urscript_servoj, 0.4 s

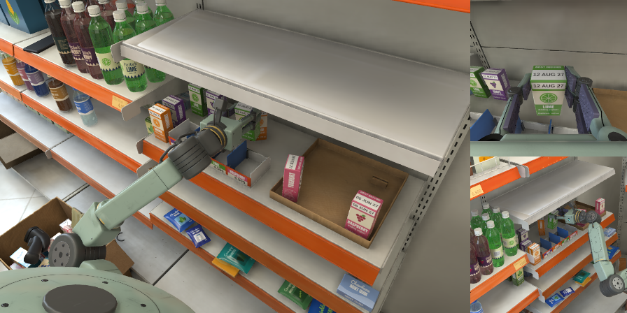R joints -62 92 48 121 122 65 -46, 791 -17 913, 95 -28 -15, -28 -96 0, 51. Torso joints 281. Base. Camera 70 -172 1417, 72 19 -67, 22 -97 -4
servoj([-1.0837, 1.5997, 0.8341, 2.1050, 2.1346, 1.1272, -0.7959])
rq_move(147)
set_torso([0.281])
set_base([0.000, 0.000, 0.0000])

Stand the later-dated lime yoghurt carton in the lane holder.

servoj([-1.1621, 1.5722, 0.7570, 2.0207, 1.8372, 1.0862, -0.5201])
rq_move(150)
set_base([0.000, 0.000, -0.0001])
